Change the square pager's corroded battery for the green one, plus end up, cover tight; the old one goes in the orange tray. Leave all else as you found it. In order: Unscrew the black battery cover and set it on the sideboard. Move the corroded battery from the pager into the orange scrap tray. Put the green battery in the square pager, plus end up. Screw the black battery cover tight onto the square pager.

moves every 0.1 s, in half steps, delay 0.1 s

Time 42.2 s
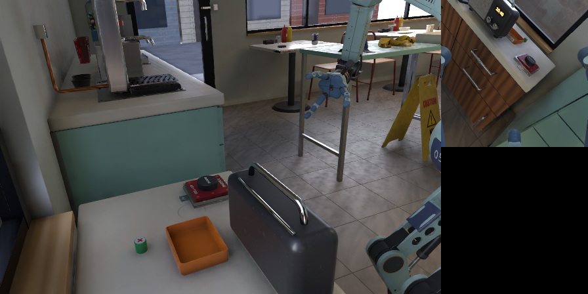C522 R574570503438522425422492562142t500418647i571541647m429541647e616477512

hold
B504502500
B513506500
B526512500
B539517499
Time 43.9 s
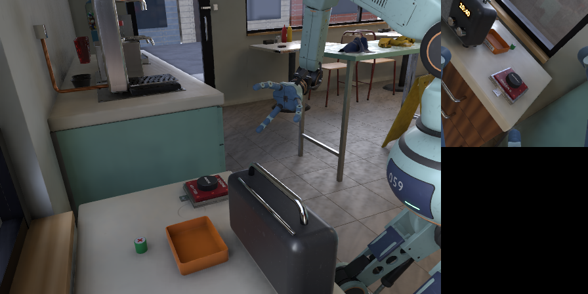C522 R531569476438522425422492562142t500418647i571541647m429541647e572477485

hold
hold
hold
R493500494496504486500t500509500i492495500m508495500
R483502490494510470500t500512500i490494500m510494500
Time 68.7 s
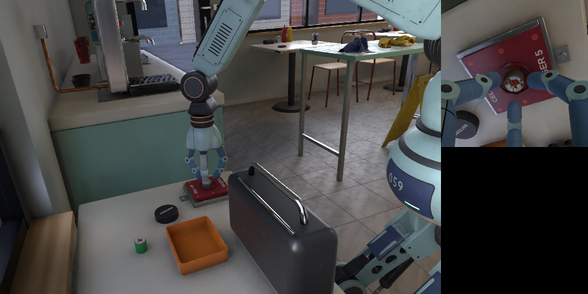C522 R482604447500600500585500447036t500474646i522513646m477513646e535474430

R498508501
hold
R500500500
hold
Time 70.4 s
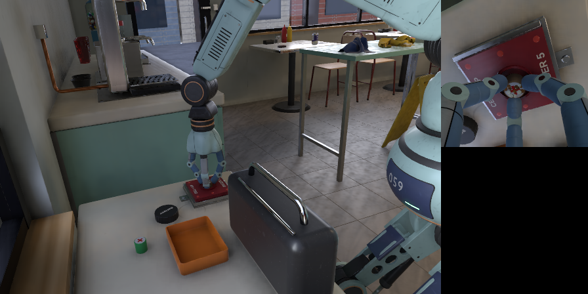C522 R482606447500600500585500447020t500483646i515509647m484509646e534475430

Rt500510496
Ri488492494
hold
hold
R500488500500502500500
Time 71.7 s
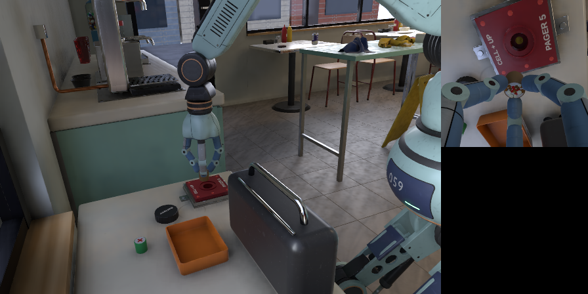C522 R481592435498600499589502454020t500483646i515509647m484510646e540465423

R490502400500480504500
R491502402500480504500
R490502400500480504500
R489502403500480504500
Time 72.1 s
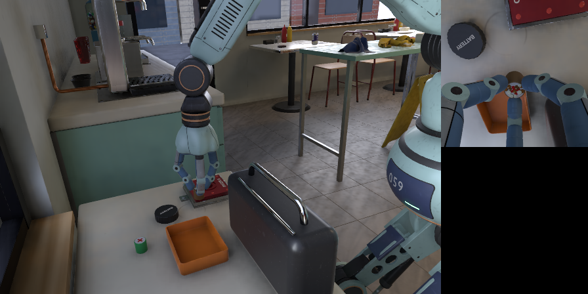C522 R478592413495600499595505468020t500483646i515509647m484510646e540465412

R491506408500482504500
R493516438500488504500i488491494
R495522467499492503500
R499516487
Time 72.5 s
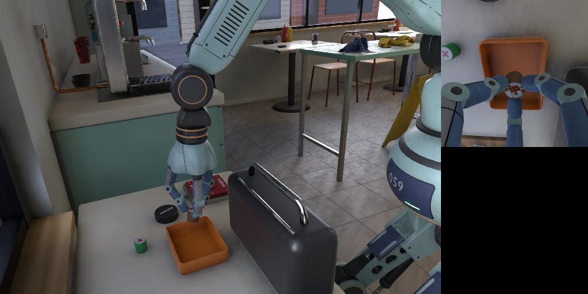C522 R476594395492600499598508480020t500483646i515509647m484509646e539467403

hold
hold
hold
R498512501
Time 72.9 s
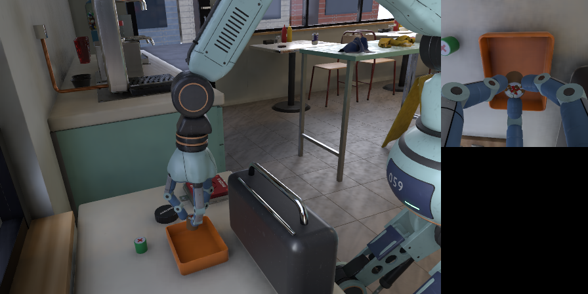C522 R476596394491600498598508482020t500483647i515509647m484509646e538468403

R497528499
R496540500
R498542501
R498534501
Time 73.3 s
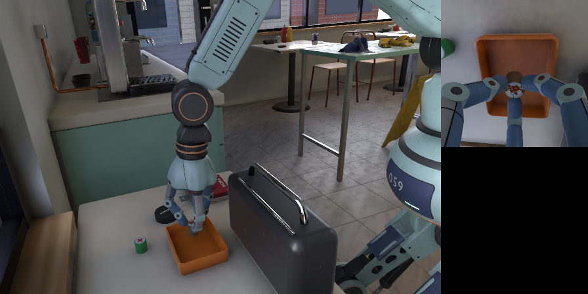C522 R476601393492600498598508482020t500483647i515509647m484509646e536472402

R498520501
R500510500
hold
hold
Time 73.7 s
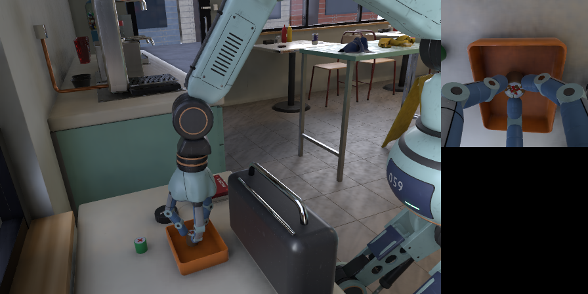C522 R475607394491600498598508482020t500483647i515509647m484509646e534475402

hold
R500498500t500505498i494496497m505497498
Rt500500501i499500500m501500500
R500498500t500498500i502501500m498501500
R500496500t500496500i504502500m497502500
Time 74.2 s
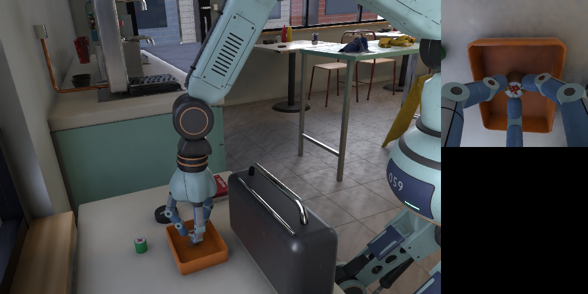C522 R476606394491600498598508482022t500481647i516510648m483510646e534475402

R500482500t500490499i510506499m491505500
R500466500t500489499i511506499m490506500
R487444499499506498500t500492499i507504499m494503500
R469434498500512496500t500497500i503501500
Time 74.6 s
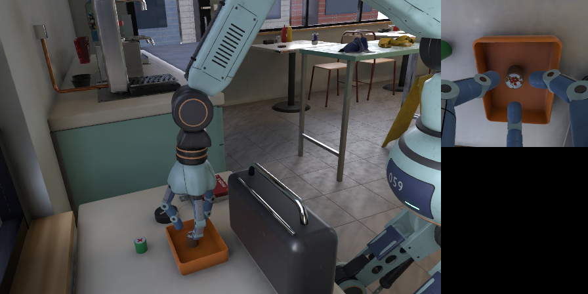C522 R475601394491600498598508481042t500471646i525515647m475515646e535473402

R438460498499524494500
R412496498499536492500
R397518498501540491500
R405520497501536491500
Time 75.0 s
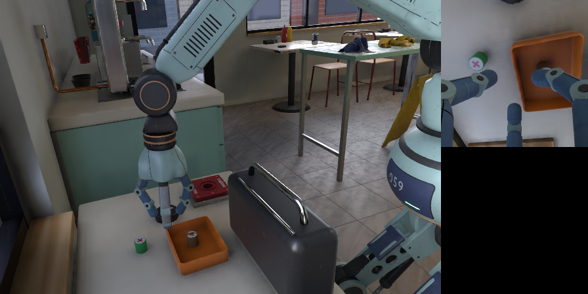C522 R461595393497600499592503461044t500470647i526515647m474515646e533477403

R434524498500526496500
R467524499500514500500
R487516499
hold
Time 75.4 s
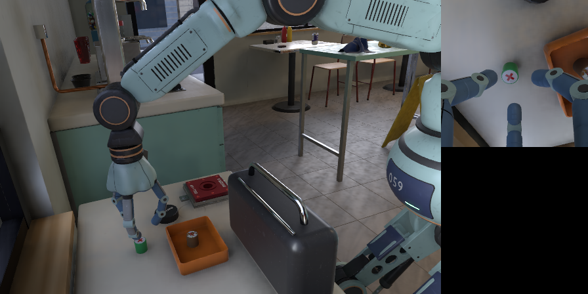C522 R449600393500600500584500446044t500470647i526515647m474515646e525497402

R499500498500500500500
hold
R500500500
R498502501
R493508499
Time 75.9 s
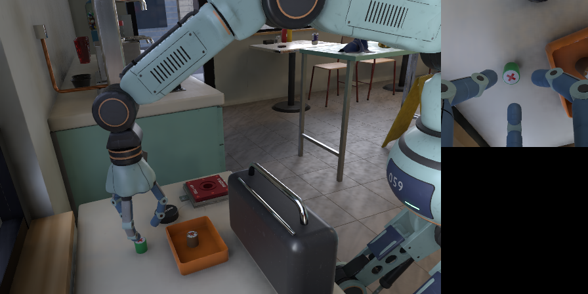C522 R448600393500600500584500446044t500470647i526515647m474515646e525497402

R490516498
R493526499
R497532499
R500530500
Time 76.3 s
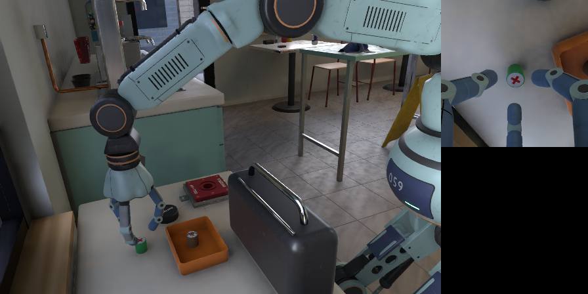C522 R447605393500600500584500446044t500470647i526515647m474515646e523502402

R500520500
R500510500
hold
hold
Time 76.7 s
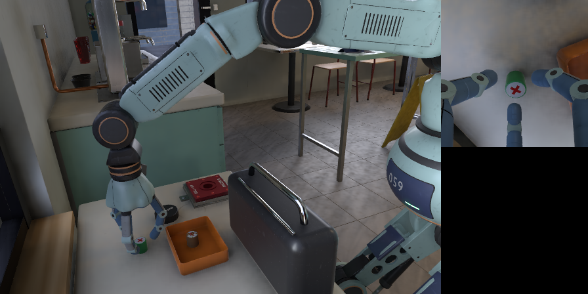C522 R447608393500600500584500446044t500470647i526515647m474515646e523504402

hold
Rt500505500i495497500m504498500
hold
Rt500505500
Rt500505500i495497500m504498500
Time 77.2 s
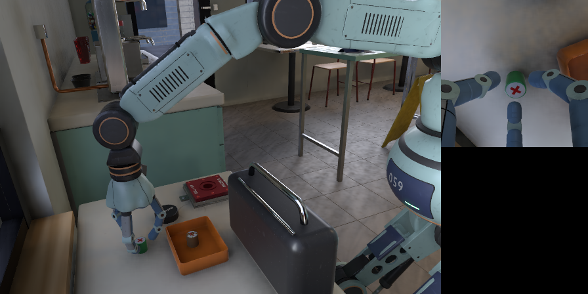C522 R447608393500600500584500446036t500474647i522513647m477513646e523504402

Rt500505500i495497500m504498500
Rt500505500m504498500
Rt500505500i495497500m504498500
Rt500505500i495497500m504498500
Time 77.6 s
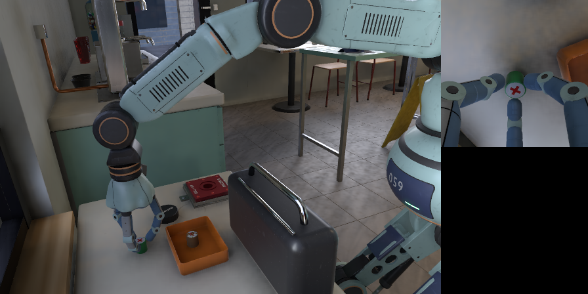C522 R447608393500600500584500446026t500480647i518510647m481511646e523504402

Rt500505500i495497500m504498500
Rt500502499i496498498m503498499
Rt500507496i490494494m509494495
Rt500512493i485491490m515491491
R500492500t500513493i484491490m516491491
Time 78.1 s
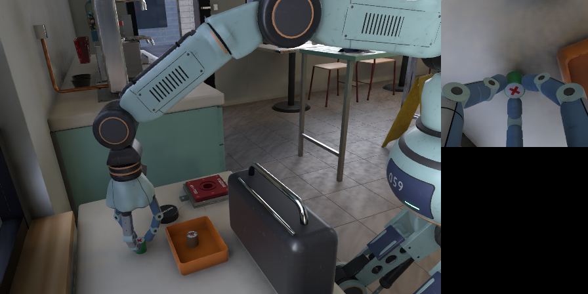C522 R447608393500600500584500446020t500482646i515508647m483510646e523504402

R500476500
R507458512
R520446533t500512495
R535452557
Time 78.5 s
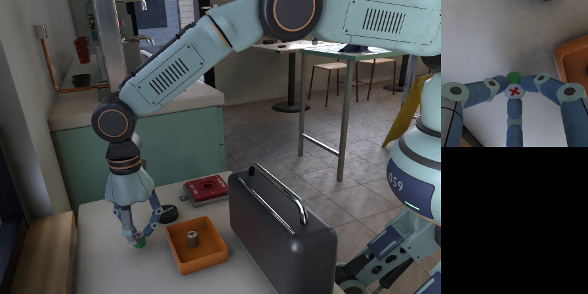C522 R448602395500600500584500446019t500483646i514508646m484510646e525496404

R547476575500500500500
R554494586
R555500588500500500500
R555500588
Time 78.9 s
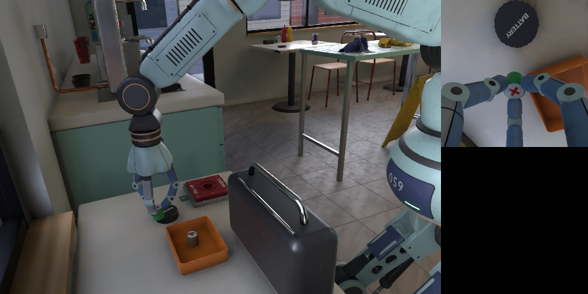C522 R459597411500600500584500446019t500483646i514508646m484510646e530482412

R557500587
R557500589
R554500586
R554500586
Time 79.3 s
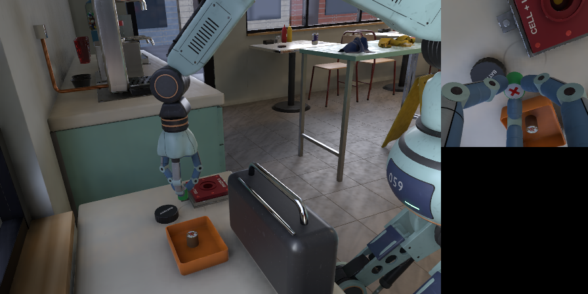C522 R469597427499600499584500446019t500483646i514508646m484510646e533475419

R553500584
R542504569
R529514547
R513514521
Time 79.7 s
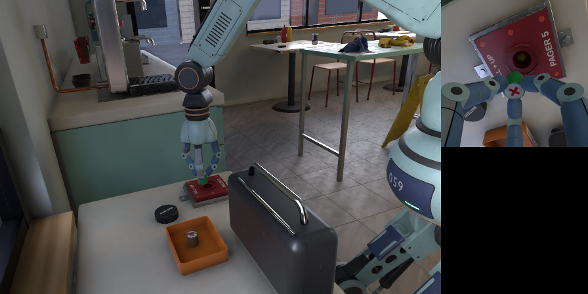C522 R481598445499600499584500446019t500483646i514508646m484510646e537471428

R505508507
hold
hold
hold
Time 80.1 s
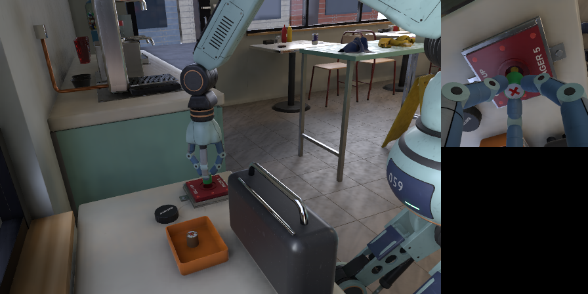C522 R482600447500600500584500446019t500483646i514508646m484510646e537471429

R500508500
R501516502502500499500
R501520502
R500520500
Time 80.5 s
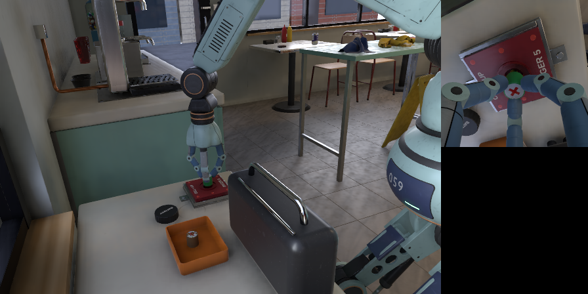C522 R483602448500600500584500447019t500483646i514508646m484510646e536472430

R500518500
R500514500
R498508501
hold
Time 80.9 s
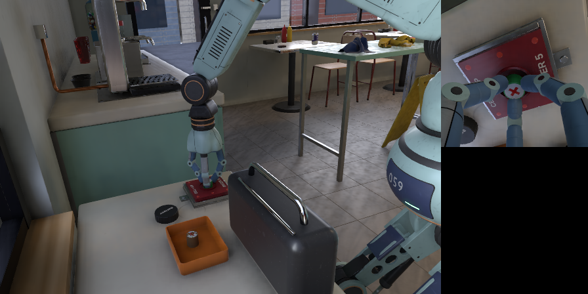C522 R483605448500600500584500446019t500483646i514508646m484510646e535475430

Rt500512494i485492492m515490491
hold
Rt500509496i489494495m511492494
Rt500503498i496498498m504498498
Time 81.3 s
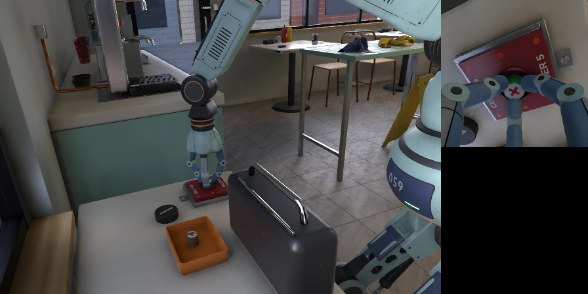C522 R482606448500600500584500446019t500483646i515508646m483509646e534475430

R500498500t500499500i501500500m499501500
Rt500497500i503501500m497502500
R500496500t500495500i504502500m496502500
R500480500t500482500i516509500m485508500
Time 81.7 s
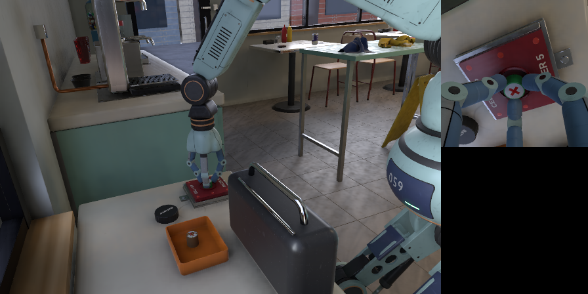C522 R482605448500600500584500446024t500480646i517509647m481511646e534475430

R496464495t500474500i523514500m478512500
R472466471498500501500m482510500
R444476441m490506500
R426488423
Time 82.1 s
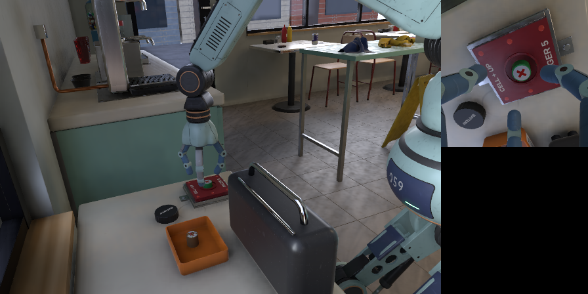C522 R478599444500600500584500446071t500456646i537522647m462522646e536472428

R422496420
R423502422
R427508427
R451522451
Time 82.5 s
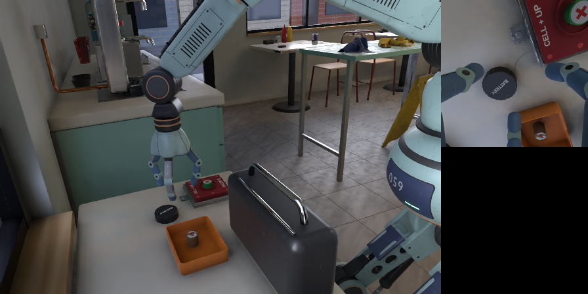C522 R459599425500600500584500446076t500454646i540523647m461523647e529484418

R481532480
R496524495
hold
hold
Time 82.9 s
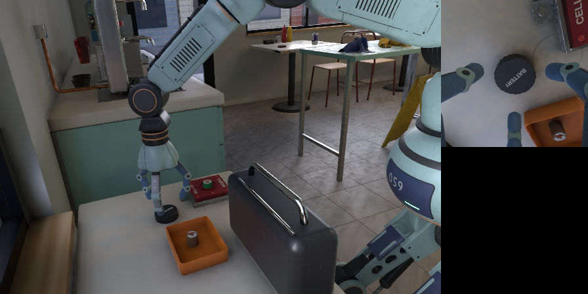C522 R457603422500600500584500446076t500454646i540523647m461523647e527489417

hold
R498510501
R498520501
R498530501
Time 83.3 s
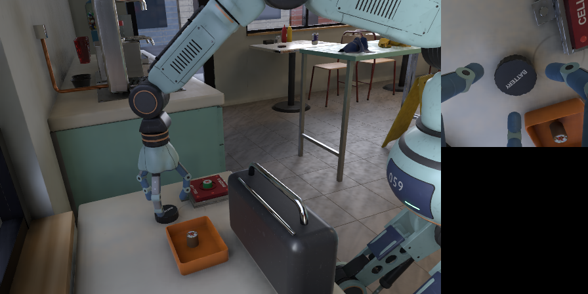C522 R457605422500600500584500446076t500454646i540523647m461523647e526490417

R500532500
R500528500
R500520500
R500512500
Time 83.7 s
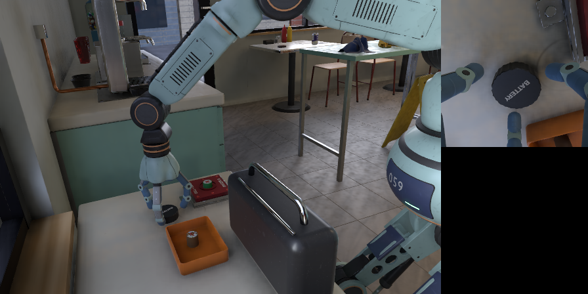C522 R457611422500600500584500446076t500454646i540523647m461523647e525494417

hold
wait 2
Rt500505500i496497500m504498500
hold
Rt500505500i496497500m504498500
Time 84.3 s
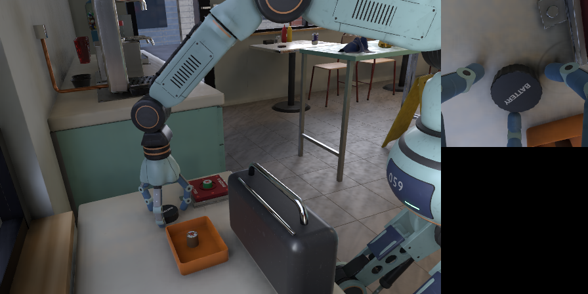C522 R457612422500600500584500446073t500456646i539522647m462522647e525495417

Rt500505500i496498500m504498500
Rt500505500i496498500m504497500
Rt500505500i496498500m504497500
Rt500505500i496498500m504497500
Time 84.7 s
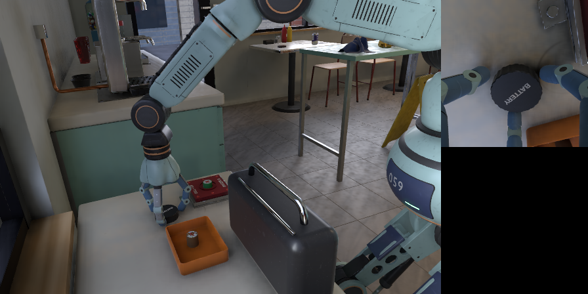C522 R457612422500600500584500446060t500463646i534519647m467519647e525495417

Rt500505500i496498500m505498500
Rt500505500i495498500m505498500
Rt500505500i499500500m501500500
Rt500505499i492496498m508496498
Rt500516494i478487491m522487491
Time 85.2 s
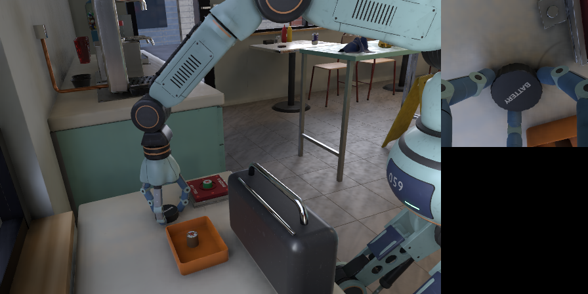C522 R457612422500600500584500446054t500468647i532519647m469518647e525495417

Rt500526488i465479481m535479480
Rt500529486i463479478m537479477
R500492500t500528487m536479478
R500478500
